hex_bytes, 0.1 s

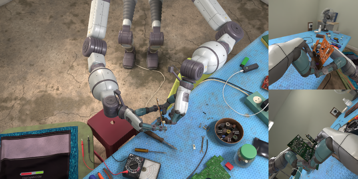R 124 1268 710, 99 -3 10, 9 -16 -98, 72, tips 19 -8 153, 22 117 156, 7 51 138. L 140 1281 719, -57 80 -19, -21 9 97, 7, tips 24 -38 133, 26 -75 135, 9 -54 93. Camera 1397, 0 83 56, 100 0 0

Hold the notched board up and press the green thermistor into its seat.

8008007FF8008008008548008008008008008008008008007EF7F97EF800800800E88800800800800800800800800800
